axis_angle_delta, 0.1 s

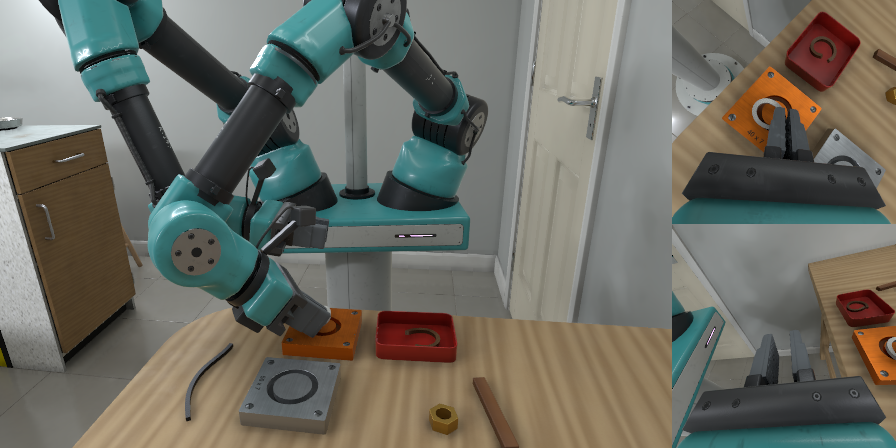R 384 -62 887, 7 98 -17, 100 -7 -2, 18. L 565 -61 840, -28 66 -70, 92 39 0, 4. Camera 1085 0 1165, -94 -5 -35, -4 100 -4

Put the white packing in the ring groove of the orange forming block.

right position: 0.0 0.0 0.0
left position: 0.1 0.6 0.0; rotation: -0.32 -0.18 0.93 5.4; gripper: 0.0
